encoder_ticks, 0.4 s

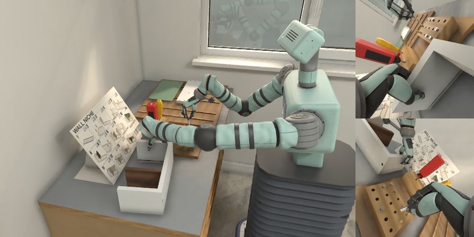R joints 42 19 -13 112 68 -124 59, 523 -130 147, 0 0 -100, 94 33 0, 1, tips 13 33 105, 21 46 106, 5 47 105. L joints 86 29 -83 43 139 -55 -57, 665 66 86, 22 2 -98, -14 99 -1, 11, tips 12 -22 104, 19 -46 105, 5 -46 106. Torso joints 242. Base. Camera 254 1094 912, 22 -82 -52, -97 -25 -2
2522,2269,1905,3319,2821,639,2715,1,13,33,105,21,46,106,5,47,105,3028,2383,1102,2535,3631,1423,1402,11,12,-22,104,19,-46,105,5,-46,106,242,0,0,2048

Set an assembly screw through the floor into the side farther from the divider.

2541,2288,1876,3341,2812,639,2647,0,13,35,104,20,45,105,5,47,105,3028,2383,1100,2535,3628,1427,1402,0,18,-66,79,15,-27,94,3,-23,90,242,0,0,2048
